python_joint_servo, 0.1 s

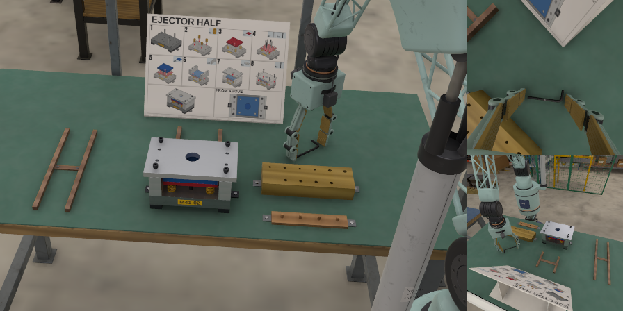R joints -8 46 106 0 27 -22, 783 104 21, 0 0 -100, 49 -87 0, 109. Torso joints 163. Base. Camera -533 551 1069, 77 -14 -63, -14 -99 5
arm.servo_j([-0.136, 0.812, 1.852, 0.004, 0.476, -0.384])
arm.gripper.move(0.109)
torso.move(0.163)
base.move(0.000, 0.000, 0.000)

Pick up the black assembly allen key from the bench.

arm.gripper.move(0.087)
